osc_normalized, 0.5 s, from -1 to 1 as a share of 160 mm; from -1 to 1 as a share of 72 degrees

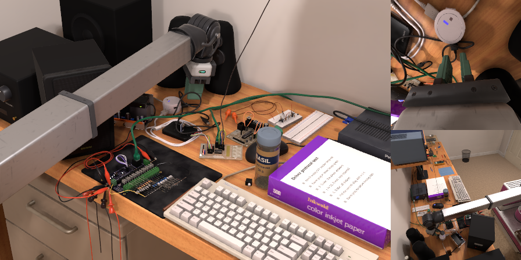R 54 -1212 797, 8 11 -99, 80 -61 0, 20. Camera -924 -2 1661, 53 -66 -53, -78 -63 1

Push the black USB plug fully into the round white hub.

[0.027, 0.036, -0.153, -0.006, 0.002, -0.008, 0.58]
